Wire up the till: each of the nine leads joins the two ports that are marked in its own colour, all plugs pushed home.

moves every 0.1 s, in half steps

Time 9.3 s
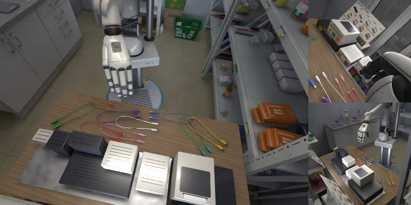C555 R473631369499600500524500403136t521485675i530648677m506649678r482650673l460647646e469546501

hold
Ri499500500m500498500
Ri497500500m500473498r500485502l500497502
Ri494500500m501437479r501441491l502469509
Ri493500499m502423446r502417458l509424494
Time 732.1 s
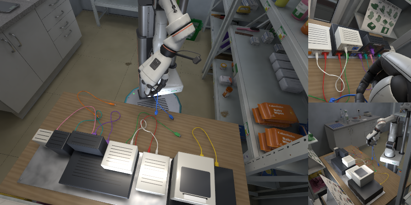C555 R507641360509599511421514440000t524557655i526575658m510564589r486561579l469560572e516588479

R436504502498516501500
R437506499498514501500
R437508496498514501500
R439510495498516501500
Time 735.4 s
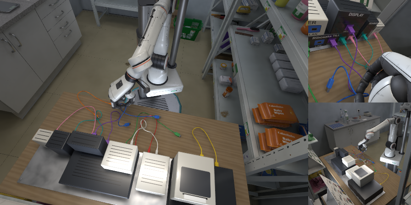C555 R469678363513599507407515466000t524556655i527575657m510563591r486560581l469559574e521587470

R487542531m500501498r500501498
R485540532501500502500t501508496i501492495l500500499
R487538531
R486540533501500502500m500500499
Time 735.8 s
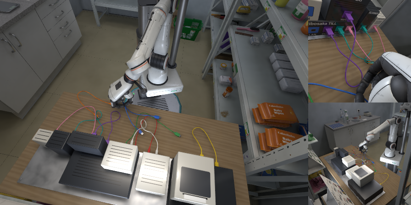C555 R466687370513599508407515466000t524557655i526575657m510564590r486561580l468559573e522587473

R486540536
R487538535501500502500
R489538534
R490534528r500501499
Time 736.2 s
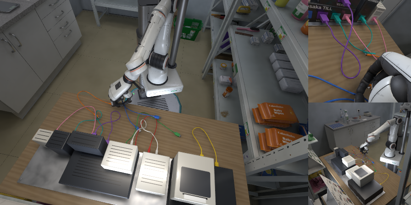C555 R464696377512599508407514466000t524557655i526575657m510564589r486561580l468559573e524588475

R492528524501502502500
R495522518
R496516512501500502500t501507497i501493496
R497508507t501505498i501495498
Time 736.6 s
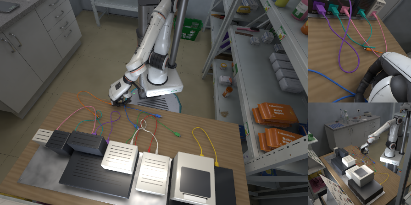C555 R462700381512599509407514467000t524557655i526575657m510564589r486562579l468559572e525588475

Rt501504498i501496498m499499502r500499501l501500501
Rm499499503r500499502l501499502
Rm500499503r500499503
Rm500500502r500499502l501499502
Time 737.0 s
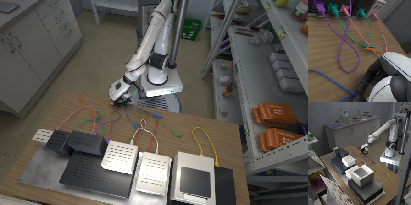C555 R462700381512599509407514467000t524556655i527575658m509563592r486560582l469558574e525588475

Rt501500498i500501498m500500503r500499503l501499502
Rt500492499i498510499m500500506r499501505l500499504
Rt500486500i498515499m500499506r500499506l500499504
Rt500486501i498514501m500497507r500499506l501497505
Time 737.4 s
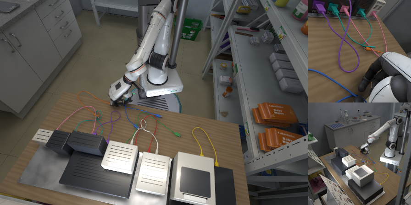C555 R462700381511599509407514467007t524546654i525587656m509562598r486559588l469556579e525588475

Rt500490500i499507500m500498506l502498505
Rt500497500r500500503
Rm500501503r500499502l500500502
Rt500502500r500499502l500501502
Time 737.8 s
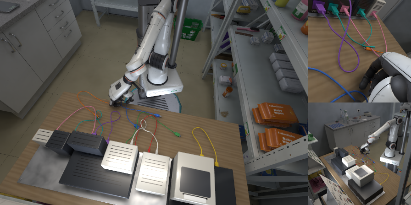C555 R462700381512599509407514467014t524541655i524591656m509561604r486558592l470554583e525588475

Rm500501502
Rr500499501
Rr500499501
hold
hold
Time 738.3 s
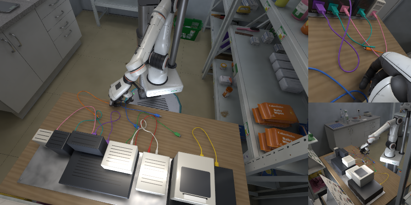C555 R462700381512599509407514467013t524542654i524591656m509561605r486557594l470555585e525588475

R499476498499496498500
R499450496498490497500
R497428492495486496500
R494416487493482497500
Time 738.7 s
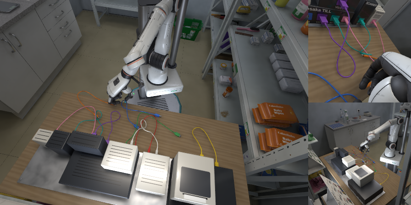C555 R462689379513599507410515459013t524542654i524591656m509561605r486557594l470555585e528589479

R489412481492482496500
R487412473494482494500
R484418465494482494500
R480424456494482494500
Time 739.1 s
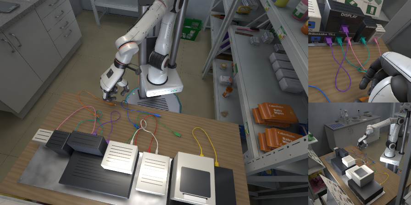C555 R459670373515599504417515447013t524542654i524591656m509561605r486557594l470555585e530589479

R475436445492482496500
R469448432492482496500
R468464423491482494500
R467478421492484496500
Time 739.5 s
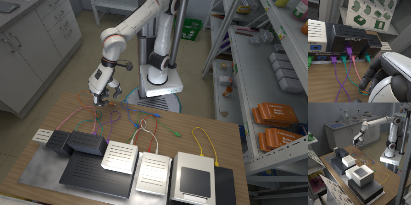C555 R452660358518598502426515435013t524542654i524591656m509561605r486557594l470555585e523587468

R472486437493486497500
R483490456493492497500
R491496479494496499500
hold
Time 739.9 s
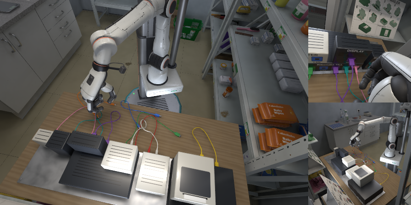C555 R449659350520598501430515430013t524542654i524591656m509561605r486557594l470555585e517586459

hold
hold
B500501500
B501508500
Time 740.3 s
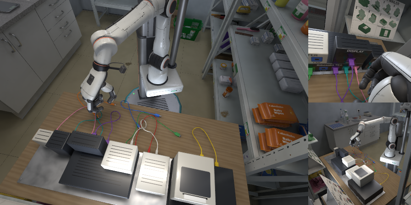C555 R449659350520598500430514430013t524542654i524591656m509561605r486557594l470555585e518586460

B502522500
B502538501
B503549501
B503555501
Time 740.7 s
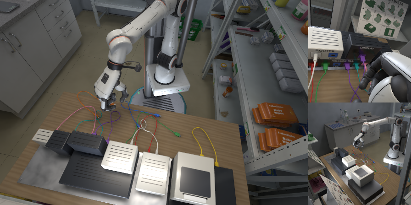C555 R466659353520598500430514430013t524542654i524591656m509561605r486557594l470555585e532586462

B504556500
B504552500
B503544501
B502531501
